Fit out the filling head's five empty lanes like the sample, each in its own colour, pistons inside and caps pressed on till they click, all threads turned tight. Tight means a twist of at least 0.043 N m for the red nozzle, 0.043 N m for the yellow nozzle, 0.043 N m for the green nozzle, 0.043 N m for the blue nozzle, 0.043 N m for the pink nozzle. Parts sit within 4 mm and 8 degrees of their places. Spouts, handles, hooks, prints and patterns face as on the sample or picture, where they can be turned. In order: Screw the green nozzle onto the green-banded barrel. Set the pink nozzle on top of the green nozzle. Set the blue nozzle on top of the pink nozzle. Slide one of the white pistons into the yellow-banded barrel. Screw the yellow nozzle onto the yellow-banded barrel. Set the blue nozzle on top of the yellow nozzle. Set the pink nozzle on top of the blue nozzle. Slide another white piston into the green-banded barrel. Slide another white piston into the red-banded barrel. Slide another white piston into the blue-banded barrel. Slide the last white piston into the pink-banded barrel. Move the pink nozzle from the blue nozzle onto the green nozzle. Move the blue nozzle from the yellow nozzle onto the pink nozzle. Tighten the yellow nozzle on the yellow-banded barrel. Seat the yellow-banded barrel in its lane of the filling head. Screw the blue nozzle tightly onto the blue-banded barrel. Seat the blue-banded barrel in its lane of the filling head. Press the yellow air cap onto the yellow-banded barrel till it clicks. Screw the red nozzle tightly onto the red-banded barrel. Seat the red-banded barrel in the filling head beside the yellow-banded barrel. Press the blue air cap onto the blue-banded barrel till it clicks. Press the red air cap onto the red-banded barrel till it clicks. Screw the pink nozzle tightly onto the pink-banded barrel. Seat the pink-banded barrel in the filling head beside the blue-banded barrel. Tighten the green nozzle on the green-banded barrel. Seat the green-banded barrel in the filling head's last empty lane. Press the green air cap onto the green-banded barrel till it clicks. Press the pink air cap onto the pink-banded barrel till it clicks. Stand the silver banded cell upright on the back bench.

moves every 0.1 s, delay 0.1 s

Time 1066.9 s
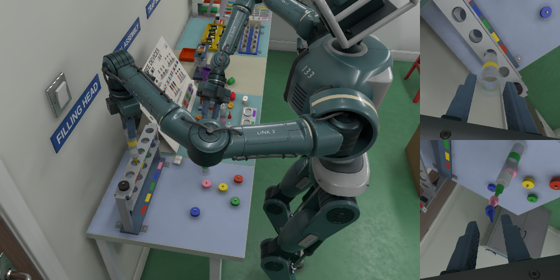C543 R497698484480564426580554526029e542620576 L442675443498600499550500414035e497636394

L500524500
L500527500
L500532500
L500535500
L499534501
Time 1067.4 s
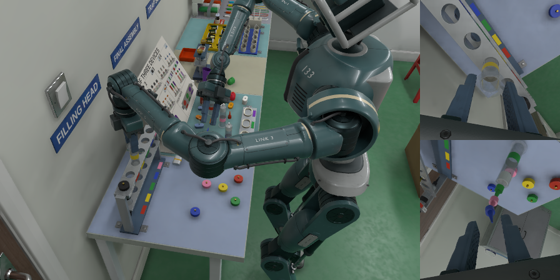C543 R497698484480564426580554526029e542620576 L442690442498600499550500414035e498644392

L499531501e501512500
L500524500e500507500
L500516500500500500510
L500508501500500500507
L500503501
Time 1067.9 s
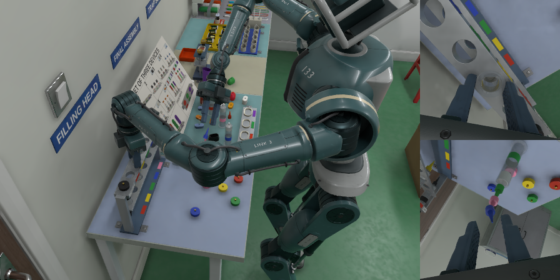C543 R497698484480564426580554526029e542620576 L442704442498600499550500414035e498650392

hold
hold
hold
hold
R500504493503505503500
R499509487506510506500
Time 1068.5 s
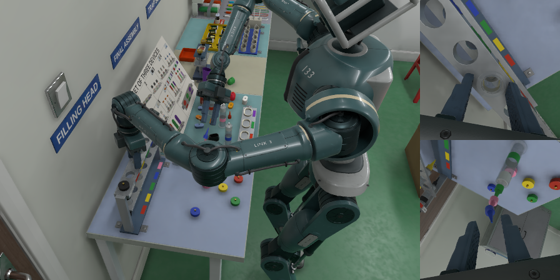C543 R497699484479564426580555525029e542620576 L441705443497600499550500414042e498650392

R497511486505508505500
R495512487
R494513487500501501500
R495511488500501501481
R497507492500500500500
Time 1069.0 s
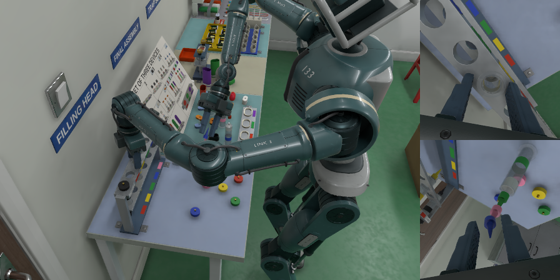C543 R495705476468567432578558521029e533616564 L442705443497600499550500414042e498650392

hold
hold
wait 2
R500500500500500500495
hold
hold
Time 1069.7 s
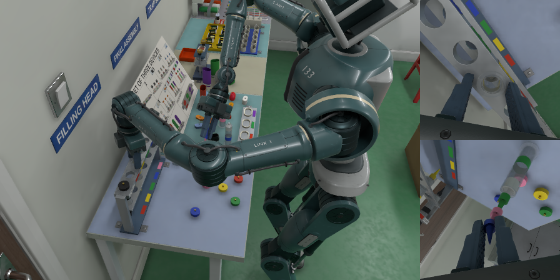C543 R495706475469567432578558521014e531617562 L442705443497600499550500414042e498650392

hold
R501492506 L501490499501498500500
R502483511501499501500 L502477500503493499500
R504478511505496503500 L502471502507483498500
R505477510510491506500 L502474503511472497500
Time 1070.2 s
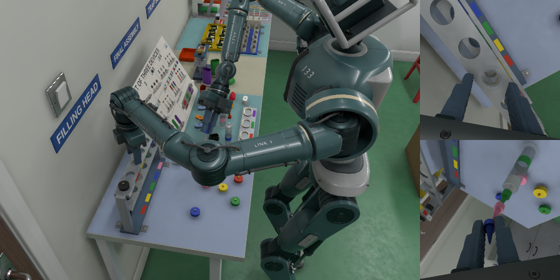C543 R496702478469567433578559523014e534614564 L442698443498600502557503418042e498648391

R506473510517482511500 L502473502514463494500
R509470513523473514500 L504471503516458490500
R516477522526468515500e527459488 L504470504516458488500e503496488
R522487531526465514500e527475502 L504471505515460486500e503496488
R525497538526462512500e523488511 L504470506514460483500e503497490
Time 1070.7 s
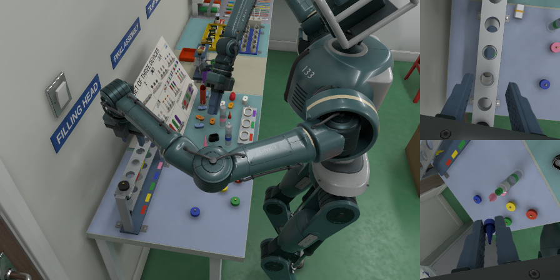C543 R502688487477584451541554573014e545590556 L443683445503595530598503479042e500647385

R527506540526459509500e516497514 L504471505514459479512e503498491
R525519534525456506500e499513517 L506473504514459476500
R520530528524454504500e483530518 L510477505514460474500
R513537520521458501500e471540513 L516485506514463471500
R508539513518462499500e467545507 L522491507513464468500
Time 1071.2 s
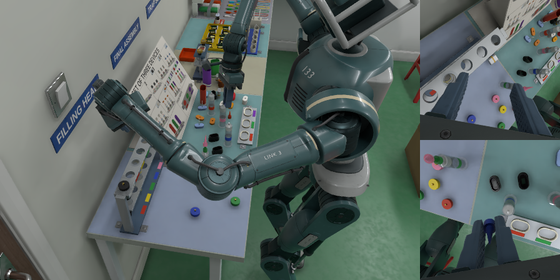C543 R515697505493598483463513592014e549593564 L447668448508581558578459547054e502647379

R505532508513470498500e473539501 L527496507512466466500
R503523505508480497500e483527499 L530499507512469464500
R502513503504489498500e491516499 L531499507512471462500
Re497506500 L531500507512473460500
L531500507511476458500
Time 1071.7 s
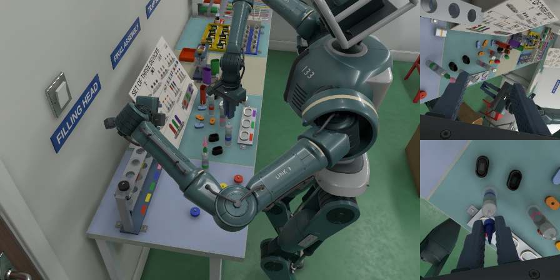C543 R517710508500600500429500570014e537611566 L463666452513558581498419558054e511655365

R500500499500500500500 L531500507510478457500
R500500500 L530499507510481456500
L530499506510484455500
L531499506510487453500
L530499505510490453500
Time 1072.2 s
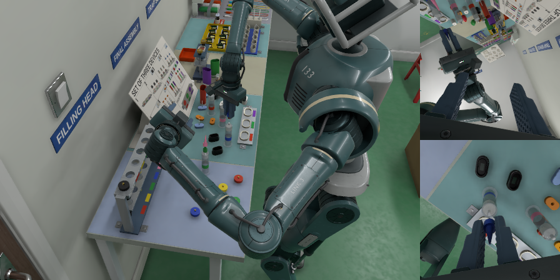C543 R517710508500600500429500570014e537611566 L479666455516528595420448529054e523662353

L527499504508494456500
L524499504507497462500e516518496
L519499504506498470500e515524500
L512499502504500480500e511518501
L506499501502500490500e505508501
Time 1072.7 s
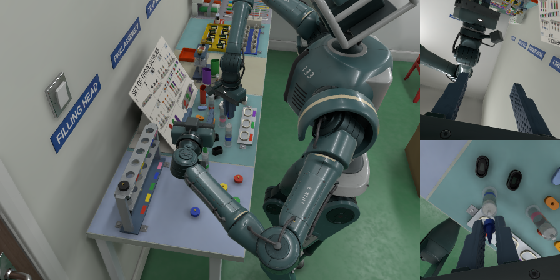C543 R517710508500600500429500570014e537611566 L492665457517502599402512517054e534669348

hold
hold
L500500500500501500500
hold
L500500500500500500500
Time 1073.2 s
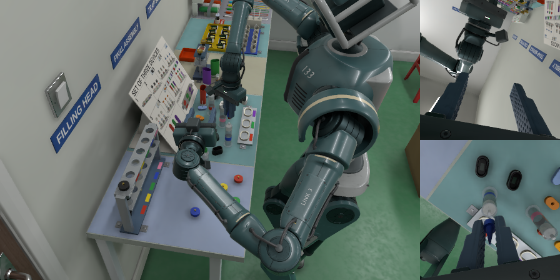C543 R517710508500600500429500570014e537611566 L493665457518500598403517517054e535671349

hold
R500507499e497508502
R500515499501500500500e493519503
R500516500e493521502
R500514500e495518502
R501512500e497515503
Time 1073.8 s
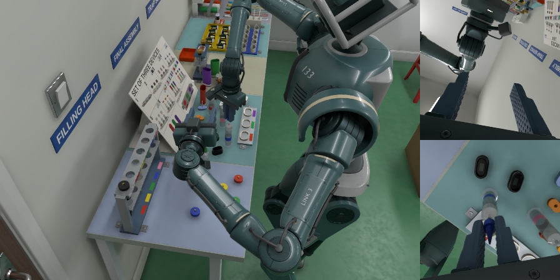C543 R517715508500600501429500570014e535617566 L493665457517500598403517517054e535671349

R501511500e498514503
R500508500e499509503
hold
hold
hold
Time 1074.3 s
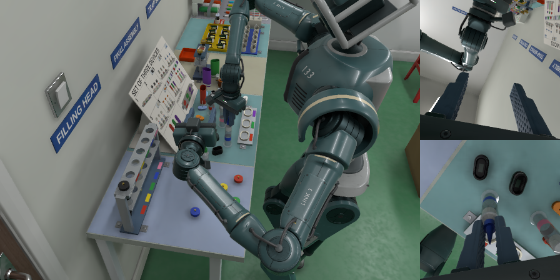C543 R517719508500600501429499570014e533623568 L493665457517500598403517517054e535671349

R500502500
R500504500e500508503
Re500509503
R500504500
hold
hold
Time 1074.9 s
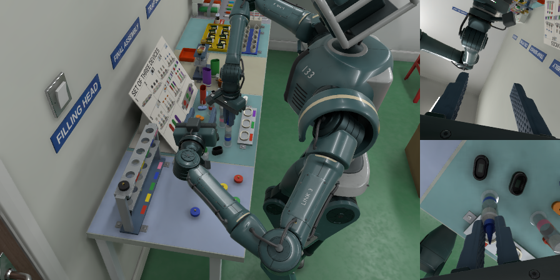C543 R517719508500600501429499570014e534624569 L493665457517500598403517517054e535671349

R500504500500512500500e501514505
R500503500500525500500e502517507
R500503500500537500500
R500503500500546500500
R500503500500550500500e500506500
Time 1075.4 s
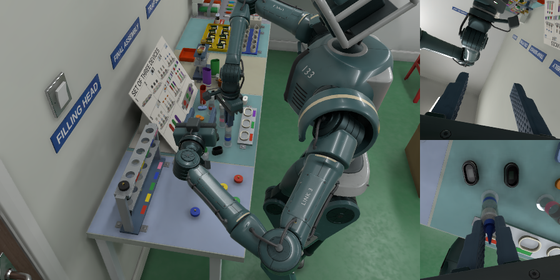C543 R517720508500600501464499593014e535628571 L493665457517500598403517517054e535671349

R500503500500551500500
R500503499500552500500
R500503500500550500500e500506500
R500503500500541499500
R500503500500531499500
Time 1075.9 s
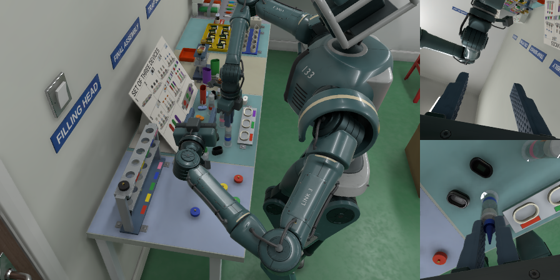C543 R517720508501600500559500581014e535631572 L493665457517500598403517517054e535671349

R500503500500517500500
hold
hold
R500491500
R500479499498497500500
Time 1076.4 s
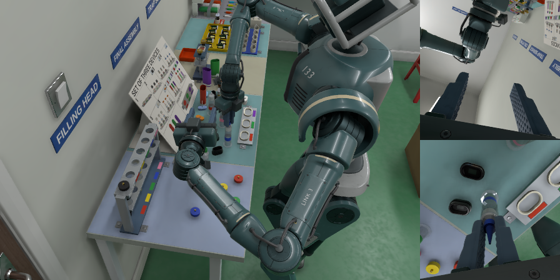C543 R517719508501600500570500571014e536632573 L493665457517500598403517517054e535671349

R498470497492489502500
R496467494485481504500e526490524
R493462492478472508500
R492457490474467513500
R492454490474465518500
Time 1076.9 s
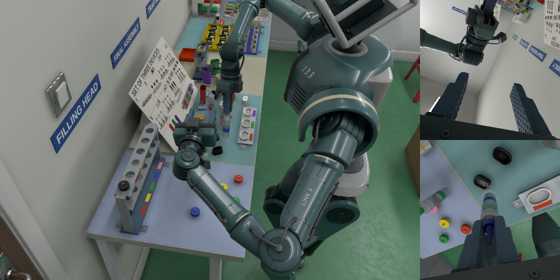C543 R515701505496596473541526587014e547628582 L493665457517500598403517517054e535671349

R492453490474466521500
R492452490475468525500
R492451491475470528500
R492452491476474531500
R491454491476477534500
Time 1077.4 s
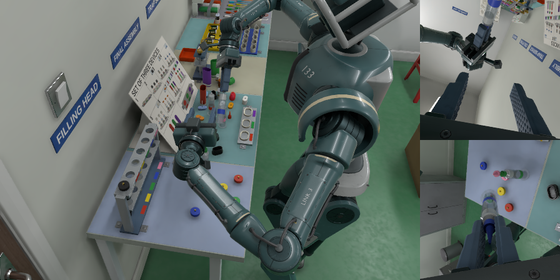C543 R510674500487568428467566568014e567635594 L493665457517500598403517517054e535671349

R490464491477480535500
R488478491478484535500
R486491491479488535500
R484503490481492534500
R485511491483496530500
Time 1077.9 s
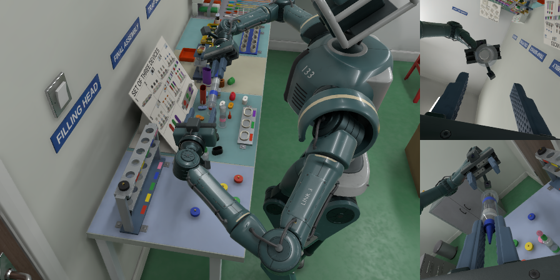C543 R504661495483522404413543525014e572648596 L493665457517500598403517517054e535671349

R488513493487498524500e494533491
R492510496492499515500
R497505498497500507500
hold
hold
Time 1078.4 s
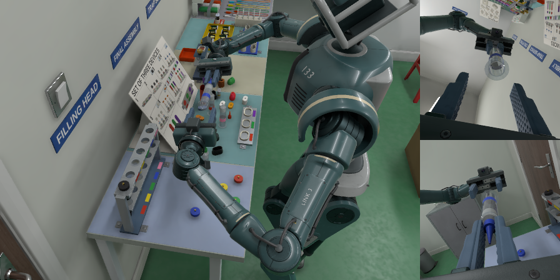C543 R499665493482501402403518518014e569663592 L493665457517500598403517517054e535671349

hold
hold
L499504507500500500496e498509506
L498507514500499500500e496516512
L498506517
L500503515
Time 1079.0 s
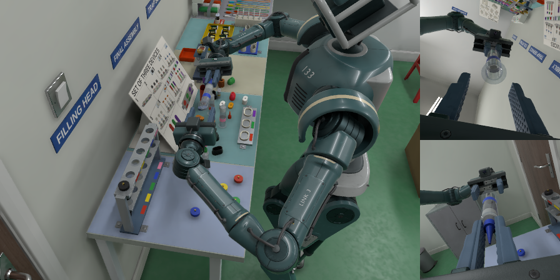C543 R499665493482501402403518518014e569662592 L493666460517500599403517517050e534675351

L501502513
L502501512500500500477
L501500507
hold
hold
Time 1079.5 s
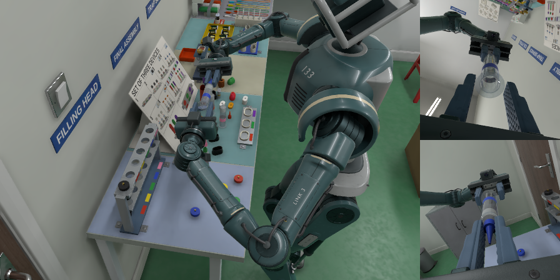C543 R499665493482501402403518518014e569662592 L493667467517500599403517517036e531678355

hold
hold
R500499500499499499500 L500500500500499502500
R500499499498499489500 L500500500502499511500
R501499499496499477500 L499501500504500523500
R501500499494500465500 L499501500506500535500
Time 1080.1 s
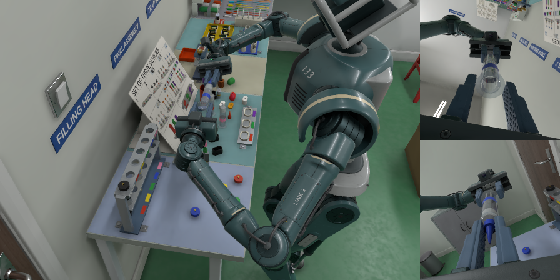C543 R499665493482501402406530517014e569662592 L493667467516500599401505516035e531678355

R501500500492500457500 L500500501508500544500
R501500500491500453500 L500500501508499548500
R501500499492500452500 L500500500508499548500
R501499499492499452500e496486502 L499500500509500548500e504514509
R500499500492500451500 L499500501509500548500
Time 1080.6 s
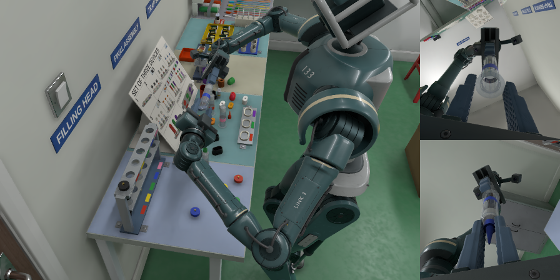C543 R499665492482500402460591507014e568657593 L493668467517500599432428512035e534686360

R500500500492500452500 L499500501509500548500
R500500500492500452500 L501500500508500548500
R500500500492500452500 L500500500508500548500
R499500500492500452500 L500500500508500549500
R499500500492500452500e496485500 L500500501508500549500e504511512
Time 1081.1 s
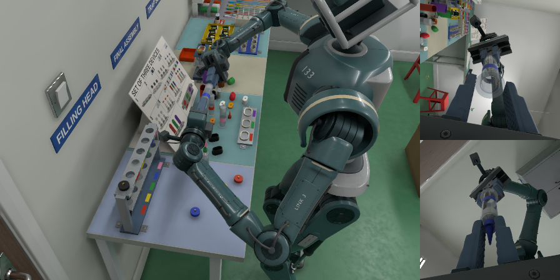C543 R499665492482499402549587490014e566651593 L493668467517500599517401497035e536694367

R500500500493500452500 L500500501508500548500
R500500500493500452500 L500500500508500548500
R500500499492500452500 L500500500508500548500
R500500500492500452500 L499500500508500548500
R500500500492500452500 L499500500508500548500
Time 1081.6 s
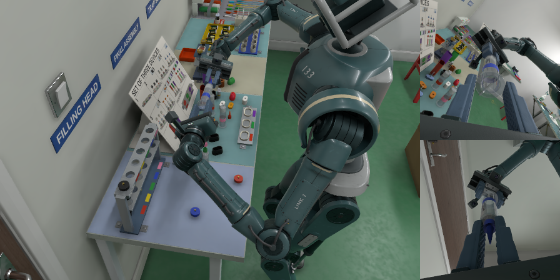C543 R499665492481500402598512481014e564645593 L494667467517500599588455485035e538701374

R500500500492500452500 L499500500508499548500
R500500500492500452500e494485497 L500500500509499548500e503507510
R500500500492500452500 L499500500509499548500
R500500500492500452500 L499500500508499548500
R500501500492500452500 L500500500508499548500
